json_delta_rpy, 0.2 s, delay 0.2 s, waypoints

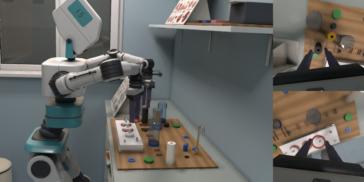R 408 -153 147, 1 0 -100, -46 -89 0, 60. L 510 181 133, 0 0 -100, 33 -94 0, 52. Base. Camera 252 -1618 619, 11 97 -22, 99 -10 5

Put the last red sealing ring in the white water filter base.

{"right": {"position": {"x": -23.1, "y": -1.0, "z": -53.8}, "rotation": {"roll": 0.1, "pitch": 0.6, "yaw": -0.4}, "grip": 0.42}, "left": {"position": {"x": 0.0, "y": -0.1, "z": 0.1}, "rotation": {"roll": 0.1, "pitch": 0.0, "yaw": 0.0}}, "base": {"forward": -0.6, "left": 0.0, "turn_left": 0.0}}
